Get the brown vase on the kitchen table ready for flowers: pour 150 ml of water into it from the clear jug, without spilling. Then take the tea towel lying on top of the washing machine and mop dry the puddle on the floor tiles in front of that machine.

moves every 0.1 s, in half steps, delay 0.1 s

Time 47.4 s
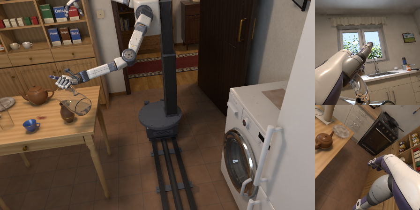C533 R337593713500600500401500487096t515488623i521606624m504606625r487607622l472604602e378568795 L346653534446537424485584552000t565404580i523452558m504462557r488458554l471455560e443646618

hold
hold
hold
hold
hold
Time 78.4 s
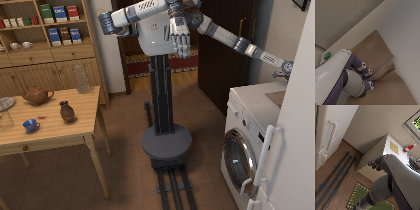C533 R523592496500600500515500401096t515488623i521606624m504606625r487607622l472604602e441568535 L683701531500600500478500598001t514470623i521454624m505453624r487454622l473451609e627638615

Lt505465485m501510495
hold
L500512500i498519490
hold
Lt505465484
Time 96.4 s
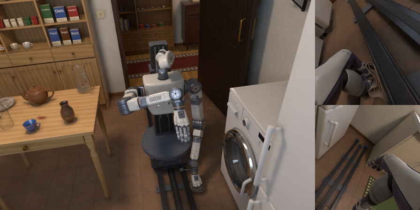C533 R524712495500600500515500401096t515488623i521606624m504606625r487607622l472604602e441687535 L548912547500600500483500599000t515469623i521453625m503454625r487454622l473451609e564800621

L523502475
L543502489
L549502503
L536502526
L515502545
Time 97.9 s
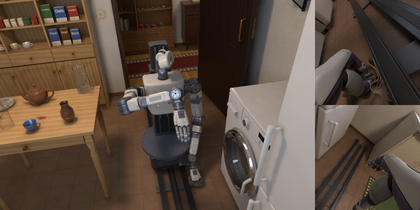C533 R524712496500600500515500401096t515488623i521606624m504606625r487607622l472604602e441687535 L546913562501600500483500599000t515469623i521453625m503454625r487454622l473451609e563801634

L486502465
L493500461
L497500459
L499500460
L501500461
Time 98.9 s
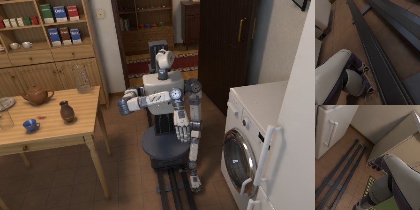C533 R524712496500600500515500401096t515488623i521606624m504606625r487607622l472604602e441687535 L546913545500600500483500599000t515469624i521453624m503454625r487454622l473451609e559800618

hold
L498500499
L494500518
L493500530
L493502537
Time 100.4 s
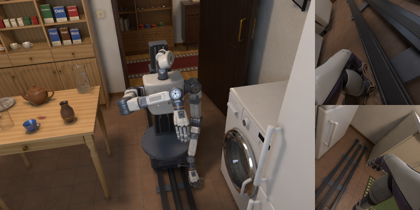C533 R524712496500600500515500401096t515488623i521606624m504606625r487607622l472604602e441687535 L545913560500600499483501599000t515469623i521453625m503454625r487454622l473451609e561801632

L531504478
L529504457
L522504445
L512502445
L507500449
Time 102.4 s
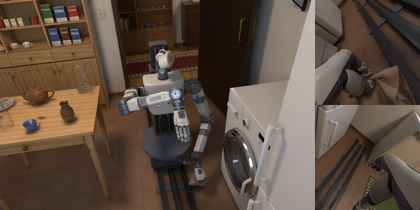C533 R524712495500600500515500401096t515488623i521606624m504606625r487607622l472604602e441687535 L555881542500600500483500599000t515469624i521453625m503454625r487454622l473451609e586795632

L507386480
L507386480e551474494
L507386480e548474488
L506388482e542476486
L506396482
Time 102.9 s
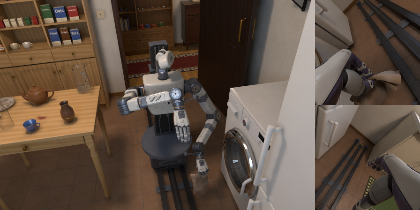C533 R524712495500600500515500401096t515488623i521606624m504606625r487607622l472604602e441687535 L556855538500600500483501599000t515469624i521453625m503454625r487454622l473451609e596790632

L505418486
L504442491
L502470494
hold
hold
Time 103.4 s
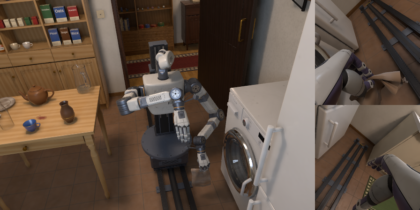C533 R524712495500600500515500401096t515488623i521606624m504606625r487607622l472604602e441687535 L557839536500600500483500599000t515469624i521453625m503454625r487454622l473451609e601787629

hold
hold
hold
hold
hold
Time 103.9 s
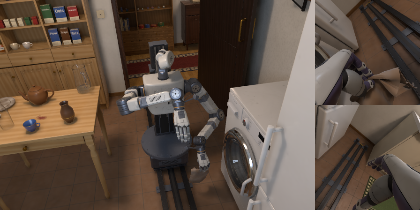C533 R524712495500600500515500401096t515488623i521606624m504606625r487607622l472604602e441687535 L557839536500600500483500599000t515469624i521453625m503454625r487454622l473451609e601787629

hold
hold
hold
hold
hold
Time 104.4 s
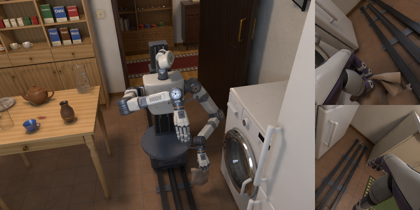C533 R524712495500600500515500401096t515488623i521606624m504606625r487607622l472604602e441687535 L557839536500600500483500599000t515469624i521453625m503454625r487454622l473451609e601787629

hold
hold
hold
hold
hold
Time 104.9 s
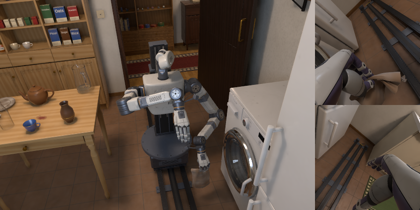C533 R524712495500600500515500401096t515488623i521606624m504606625r487607622l472604602e441687535 L557839536500600500483500599000t515469624i521453625m503454625r487454622l473451609e601787629

hold
hold
hold
hold
hold
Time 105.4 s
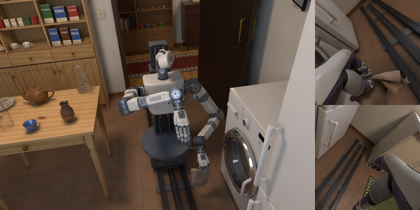C533 R524712495500600500515500401096t515488623i521606624m504606625r487607622l472604602e441687535 L557839536500600500483500599000t515469624i521453625m503454625r487454622l473451609e601787629

hold
hold
hold
hold
hold
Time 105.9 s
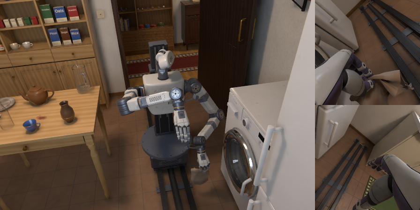C533 R524712495500600500515500401096t515488623i521606624m504606625r487607622l472604602e441687535 L557839536500600500483500599000t515469624i521453625m503454625r487454622l473451609e601787629

hold
hold
hold
hold
hold
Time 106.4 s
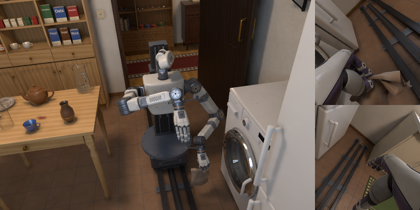C533 R524712495500600500515500401096t515488623i521606624m504606625r487607622l472604602e441687535 L557839536500600500483500599000t515469624i521453625m503454625r487454622l473451609e601787629

hold
hold
hold
hold
hold
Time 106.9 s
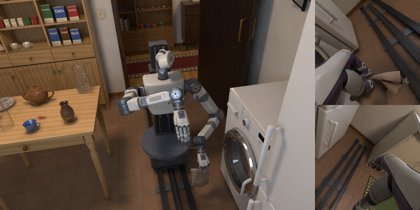C533 R524712495500600500515500401096t515488623i521606624m504606625r487607622l472604602e441687535 L557839536500600500483500599000t515469624i521453625m503454625r487454622l473451609e601787629

hold
hold
hold
hold
hold
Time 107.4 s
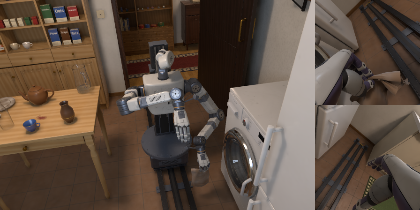C533 R524712495500600500515500401096t515488623i521606624m504606625r487607622l472604602e441687535 L557839536500600500483500599000t515469624i521453625m503454625r487454622l473451609e601787629

hold
hold
hold
hold
hold
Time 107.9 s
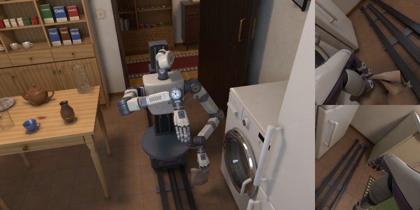C533 R524712495500600500515500401096t515488623i521606624m504606625r487607622l472604602e441687535 L557839536500600500483500599000t515469624i521453625m503454625r487454622l473451609e601787629

hold
hold
hold
hold
hold
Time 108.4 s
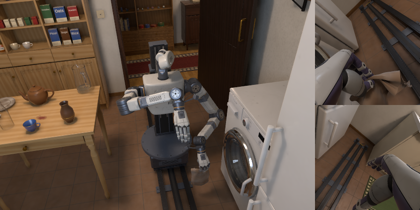C533 R524712495500600500515500401096t515488623i521606624m504606625r487607622l472604602e441687535 L557839536500600500483500599000t515469624i521453625m503454625r487454622l473451609e601787629

hold
hold
hold
hold
hold
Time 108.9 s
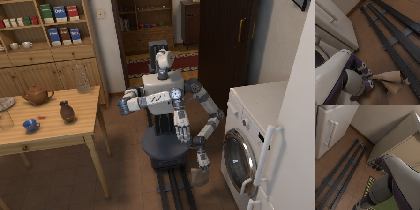C533 R524712495500600500515500401096t515488623i521606624m504606625r487607622l472604602e441687535 L557839536500600500483500599000t515469624i521453625m503454625r487454622l473451609e601787629

hold
hold
hold
hold
hold
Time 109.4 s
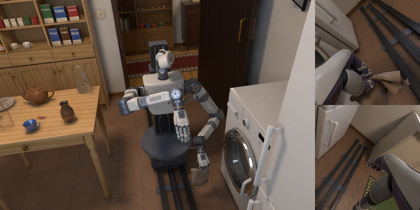C533 R524712495500600500515500401096t515488623i521606624m504606625r487607622l472604602e441687535 L557839536500600500483500599000t515469624i521453625m503454625r487454622l473451609e601787629

hold
hold
hold
hold
R500498500 L500498500
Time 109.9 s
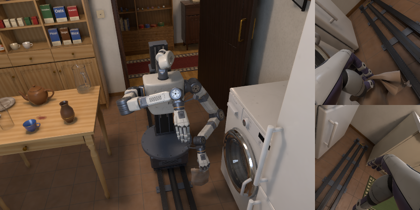C533 R524712495500600500515500401096t515488623i521606624m504606625r487607622l472604602e441687535 L557839536500600500483500599000t515469624i521453625m503454625r487454622l473451609e601787629

R500494500 L500494500
R500488500e500488500 L502488501e504486501
R500480500e500480500 L502480501e504476501
R500474500e498472499 L500474500e502468501
R500468500e500468500 L500468500e500466500
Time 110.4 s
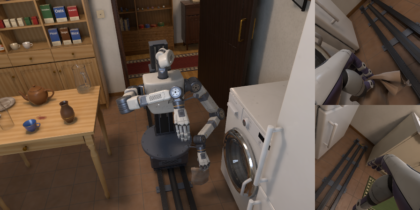C533 R524709495500600500515500401096t515488623i521606624m504606625r487607622l472604602e441685535 L557836536500600500483500599000t515469624i521453625m503454625r487454622l473451609e601785629

R500462500e500460500 L500460500e500460500
R500454500e500454500 L500454500e502456501
R500448500e502450501 L500448500e503452500
R500442500e503448502 L500442500e503452500
R500446500e502450501 L500446500e503454500
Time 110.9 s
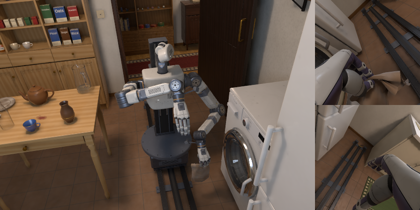C533 R524696495500600500515500401096t515488623i521606624m504606625r487607622l472604602e441672535 L557823536500600500483500599000t515469624i521453625m503454625r487454622l473451609e602772629

R500452500e500454500 L500452500e500454500
R500456500e500456500 L500454500e500454500
R500456500e500454500 L498454499e500454500
R500454500e500454500 L500454500e500454500
R500454500e500454500 L500456500e500454500
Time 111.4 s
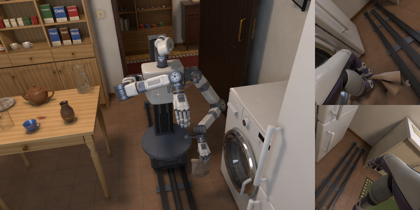C533 R524684495500600500515500401096t515488623i521606624m504606625r487607622l472604602e441660535 L557811536500600500483500599000t515469624i521453625m503454625r487454622l473451609e602761629

R500456500e500456500 L500456500e500454503
R500456500e500456500 L500456500e500454500
R500458500e500456500 L500456500e500456500
R500454500e500456500 L500454500e502456501
R500454500e500456500 L500454500e502456501
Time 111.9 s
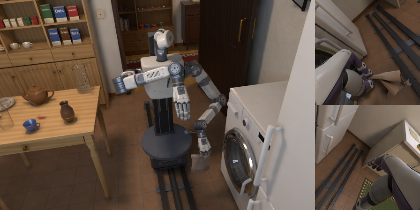C533 R524674495500600500515500401096t515488623i521606624m504606625r487607622l472604602e441651535 L557801536500600500483500599000t515469624i521453625m503454625r487454622l473451609e602751629

R500456500e500456500 L500456500e500456500
R500458500e500456500 L500458500e500456500
R500458500e498456499 L500458500e500456500
R500454500e500454500 L500454500e500454500
R500454500e500454500 L500454500e500454500
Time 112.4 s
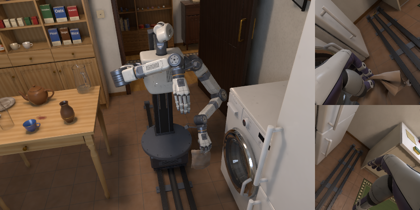C533 R524662495500600500515500401096t515488623i521606624m504606625r487607622l472604602e441638535 L557789536500600500483500599000t515469624i521453625m503454625r487454622l473451609e602738629

R500452500e500454500 L500452500e500454500
R500456500e500454500 L500454500e500454500
R500454500e500454500 L500452500e500454500
R500456500e500456500 L500456500e500454500
R500452500e500454500 L500454500e500454500
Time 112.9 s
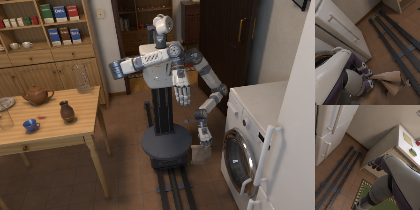C533 R524651495500600500515500401096t515488623i521606624m504606625r487607622l472604602e441628535 L557778536500600500483500599000t515469624i521453625m503454625r487454622l473451609e602729629

R500456500e500454500 L500456500e500454500
R500454500e500454500 L500454500e500454500
R500454500e500454500 L500454500e500454500
R500454500e500454500 L500454500e500454500
R499456502e500456500 L500456500e500454500
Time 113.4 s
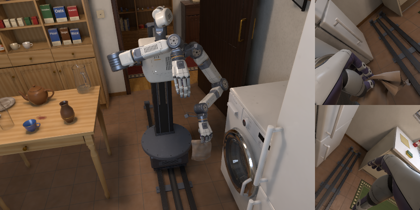C533 R524639495500600500515500401096t515488623i521606624m504606625r487607622l472604602e441617535 L557767536500600500483500599000t515469624i521453625m503454625r487454622l473451609e602717629

R500454500e500456500 L500454500e500454500
R500452500e500452500 L500452500e500454500
R500456500e500454500 L500454500e500454500
R500456500e500454500 L500454500e500454500
R500454500e500454500 L500454500e500454500
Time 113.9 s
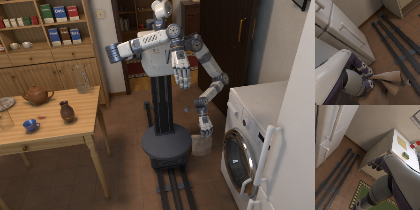C533 R524628495500600500515500401096t515488623i521606624m504606625r487607622l472604602e441605535 L557755536500600500483500599000t515469624i521453625m503454625r487454622l473451609e602705629

R500452500e500454500 L500454500e500454500
R500456500e500456500 L500456500e500454500
R500458500e498456499 L500458500e499454502
R500462500e498456499 L500462500e499454502
R500468500e498462499 L500468500e499458502
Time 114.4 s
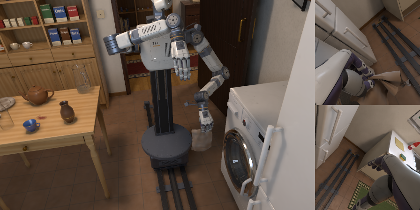C533 R524616495500600500515500401096t515488623i521606624m504606625r487607622l472604602e441592535 L557743536500600500483500599000t515469624i521453625m503454625r487454622l473451609e601692629

R500476500e498472499 L500474500e499470502
R500482500e500482500 L500482500e499482502
R500488500e500490500 L500488500e502490501
hold
hold
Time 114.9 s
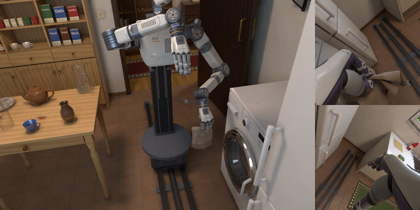C533 R524612495500600500515500401096t515488623i521606624m504606625r487607622l472604602e441587535 L557739536500600500483500599000t515469624i521453625m503454625r487454622l473451609e601687629

hold
hold
hold
L500476493
L502450487
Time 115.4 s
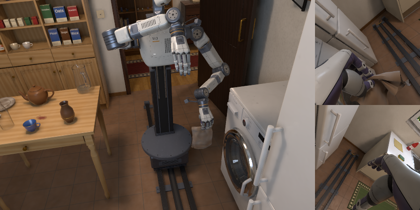C533 R524612495500600500515500401096t515488623i521606624m504606625r487607622l472604602e441587535 L557739536500600500483500599000t515469624i521453625m503454625r487454622l473451609e601687629

L504420481
L506402477
L510390473
L514388473e520476451
L523390477e525470451
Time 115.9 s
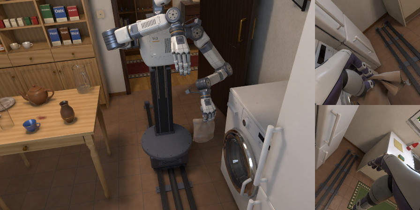C533 R524612495500600500515500401096t515488623i521606624m504606625r487607622l472604602e441587535 L559717530500600500483500599000t515469624i521453625m503454625r487454622l473451609e604684622

L531392480
L540394485502498501500
L546396487
L551396487500498500500
L551398487500498500500
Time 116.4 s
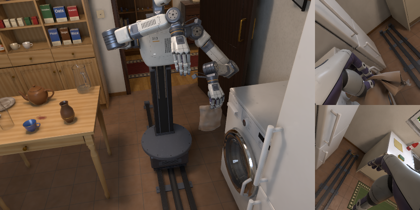C533 R524612495500600500515500401096t515488623i521606624m504606625r487607622l472604602e441587535 L568690526500600500482500598000t515469624i521453625m503454625r487454622l473451609e611676611

L553398488500498500500
L553398488500498500500
L553400488500496500500
L555402488
L568408487e537434480
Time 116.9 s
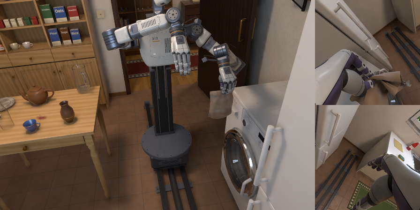C533 R524612495500600500515500401096t515488623i521606624m504606625r487607622l472604602e441587535 L582664523500600499480500598000t515469624i521453625m503454625r487454622l473451609e617665603

L581420487501498498500e547426499
L595440484e542438513
L603458483500498500500
L610478483
L613494483
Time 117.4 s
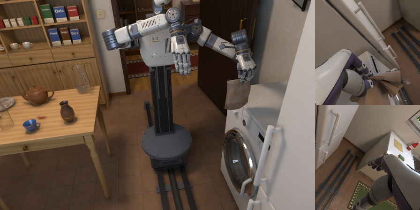C533 R524612496500600500515500401096t515488623i521606624m504606625r487607622l472604602e441587535 L604648520500600500479500598000t515468623i521453625m503454625r487454622l473451609e626651602

L612504484
L614506485
L615506484
L616508482
L613508483e499490487
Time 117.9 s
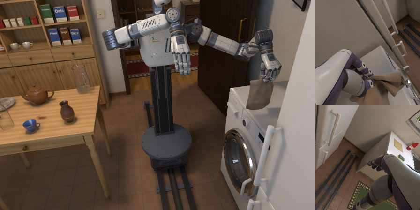C533 R524612496500600500515500401096t515488623i521606624m504606625r487607622l472604602e441587535 L633649516499600500479500598000t515468623i521453625m503454625r487454622l473451609e630646608

L612508484e497490480
L613506483
L613508483
L613508483
L612508484
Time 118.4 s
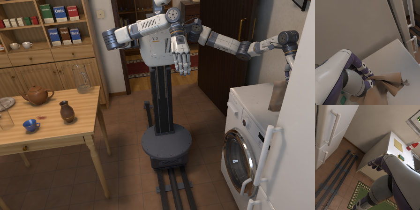C533 R524612495500600500515500401096t515488623i521606624m504606625r487607622l472604602e441587535 L662651512499600500479500598000t515468623i521453625m503454625r487454622l473451609e630642603

L609518489
L598532497
L565556512
L532574528
L510582541
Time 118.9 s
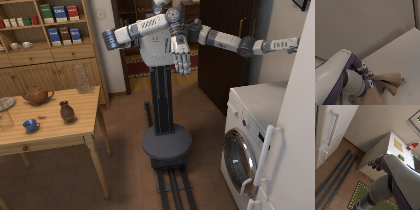C533 R524612495500600500515500401096t515488623i521606624m504606625r487607622l472604602e441587535 L684662513499600500479500598000t515468623i521453625m503454625r487454622l473451609e628634594

L499576546
L494570550
L492564553
L492558556
L492556556
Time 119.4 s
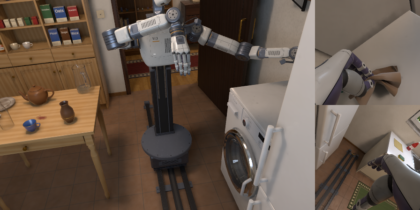C533 R524612495500600500515500401096t515488623i521606624m504606625r487607622l472604602e441587535 L683678524500600500479500598000t515468623i521453625m503454625r487454622l473451609e630645608

L493554554
L493554554
L493552554
L493552554
L494546550
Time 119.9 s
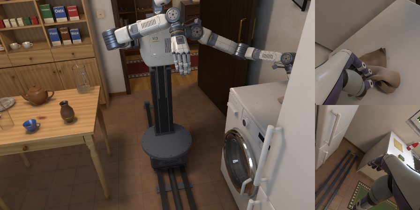C533 R524612495500600500515500401096t515488623i521606624m504606625r487607622l472604602e441587535 L681692539500600500478500598000t515468623i521453625m503454625r487454622l473451609e631653629

L495534538
L498520520
L498508506
L500502500502500501500
hold
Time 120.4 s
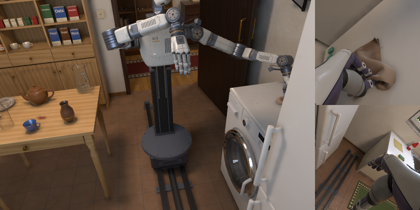C533 R524612495500600500515500401096t515488623i521606624m504606625r487607622l472604602e441587535 L681697544500600500479500598000t515468623i521453625m503454625r487454622l473451609e630655634

hold
L499502502t504470487i498516492m501505496r500497500l499497500
L499500504t502487495i500498499m500490500r499486502l497486502
Lt500509501i500477502m500476501r498473501l498474501
L499500502t500518501i500474501m501472501r500472501l501474499
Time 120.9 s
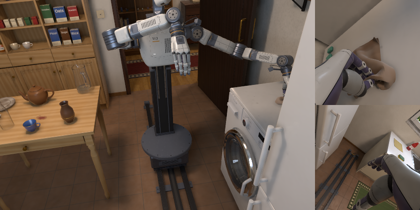C533 R524612495500600500515500401096t515488623i521606624m504606625r487607622l472604602e441587535 L681697545500600500479500598001t515465622i521449625m503448625r487445623l471443611e630655634

Lt499522502i499477500m501479500r501483499l502483498
Lt500512501i500487499m501489500r502492498l502491499
hold
Lm500499500
Lt500499500
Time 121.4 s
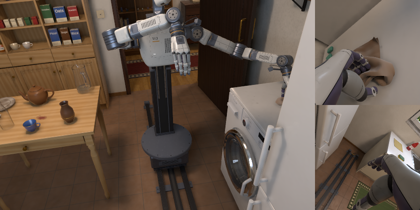C533 R524612495500600500515500401096t515488623i521606624m504606625r487607622l472604602e441587535 L681697545500600500479500598048t515485625i521422625m504422626r488422621l472419610e630655634

hold
hold
L500478500t500511500i500489500m500488500r500489500l500489499
L500456500t500518500i500482500m500482500r500483500l500484497
L500436500r500485500
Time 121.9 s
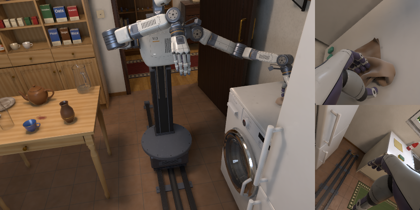C533 R524612495500600500515500401096t515488623i521606624m504606625r487607622l472604602e441587535 L681693545500600500478500598066t515493625i521412626m504412626r488412622l472409608e630653635

L497430500r500492500e515466506
L492424501r500497500e515464510
L482424504500498500500m500499500
L463424508
L442430513500500500500
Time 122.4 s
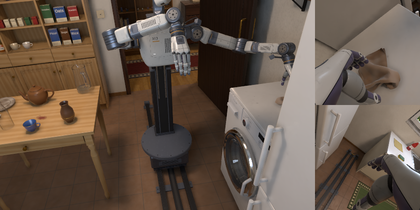C533 R524612495500600500515500401096t515488623i521606624m504606625r487607622l472604602e441587535 L678677545500600500478500597083t515502624i521404625m504404626r488404622l473405607e633647637

L422436516
L411444518
L408448518
L408448518
L408448518
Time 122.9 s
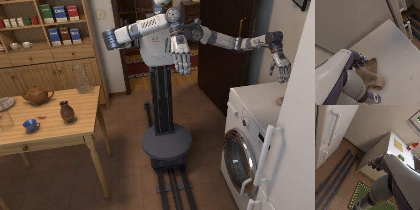C533 R524612495500600500515500401096t515488623i521606624m504606625r487607622l472604602e441587535 L655660550501600500478501597083t515502624i521404625m504404626r488404622l473405607e632649644

L407448520
L410450519
L417454517
L435462512
L455474507
